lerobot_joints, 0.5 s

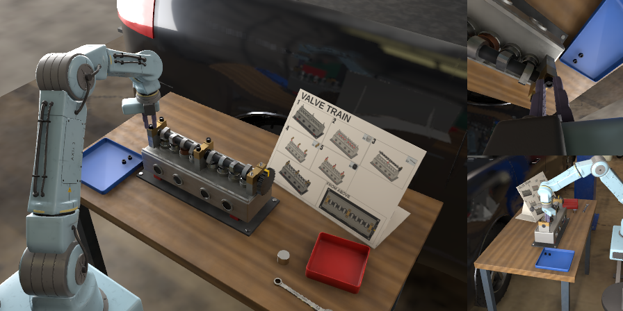R joints -32 35 -16 87 -9 70 129, 581 198 191, 1 0 -100, -70 72 -1, 12. Torso joints 493. Base. Camera -224 -666 1030, 63 44 -64, 57 -82 0
{"j1.pos": -31.5, "j2.pos": 35.1, "j3.pos": -16.5, "j4.pos": 87.0, "j5.pos": -8.6, "j6.pos": 69.6, "j7.pos": 129.2, "grip.pos": 16, "t1.pos": 493.2, "forward.pos": 0.0, "left.pos": 0.0, "turn_left.pos": 0.0}

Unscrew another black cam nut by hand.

{"j1.pos": -21.8, "j2.pos": 34.8, "j3.pos": -0.4, "j4.pos": 85.9, "j5.pos": -19.3, "j6.pos": 69.7, "j7.pos": 73.1, "grip.pos": 0, "t1.pos": 493.2, "forward.pos": 0.0, "left.pos": -0.1, "turn_left.pos": 0.0}
